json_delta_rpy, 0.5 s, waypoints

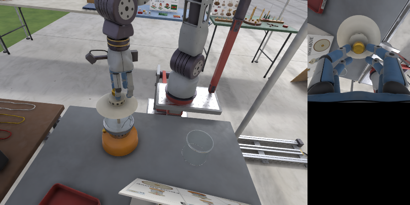R 605 -252 277, 0 0 -100, -92 -40 0, 35, tips 18 -26 147, 18 26 146, -18 25 146, -18 -25 146. Base. Camera 1047 -144 623, -75 0 -66, -6 99 8

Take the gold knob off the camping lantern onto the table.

{"arm": {"position": {"x": 1.8, "y": 0.9, "z": -0.1}, "rotation": {"roll": 0.0, "pitch": 0.0, "yaw": -6.8}, "grip": 0.25, "thumb": {"thumb_x": 0.0, "thumb_y": 3.5, "thumb_z": 0.0}, "index": {"index_x": 0.0, "index_y": -2.5, "index_z": 0.0}, "middle": {"middle_x": 0.0, "middle_y": -2.5, "middle_z": 0.0}, "ring": {"ring_x": 0.0, "ring_y": 2.5, "ring_z": 0.0}}, "base": {"forward": 0.0, "left": 0.1, "turn_left": 0.0}}
